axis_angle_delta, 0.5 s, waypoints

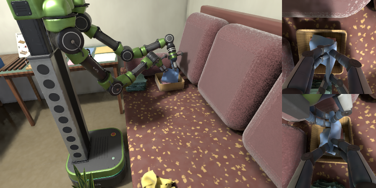R 656 174 865, 59 24 -77, 7 -97 -25, 0, tips 0 -4 145, 12 13 148, -12 13 146. L 739 172 856, 21 2 -98, -6 -100 -3, 0, tips 0 10 144, 12 -3 146, -12 -4 147. Base. Camera 322 -1043 1454, 9 83 -55, 99 -14 -5

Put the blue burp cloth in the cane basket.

right position: 0.3 3.8 -4.8; rotation: -0.62 0.55 -0.56 5.9; thumb: 0.0 2.6 -1.7; index: 0.0 -2.6 -1.3; middle: 0.0 -2.0 -0.9
left position: 0.4 3.5 -4.7; rotation: 0.46 0.53 -0.72 3.6; thumb: 0.0 -2.3 -1.3; index: 0.0 1.9 -1.1; middle: 0.0 2.2 -1.2
base: 0.0 0.0 0.0
